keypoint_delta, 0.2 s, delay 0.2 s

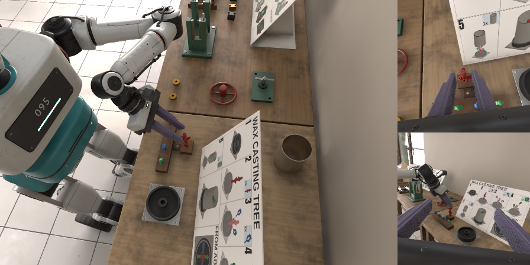R -393 499 26, 81 7 59, 58 7 -81, 128. L -89 677 359, 57 81 -8, -14 1 -99, 32. Base. Camera 794, -3 88 47, 100 4 0

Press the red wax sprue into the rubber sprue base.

R500500500 L520525498498501500498502500 B500500500
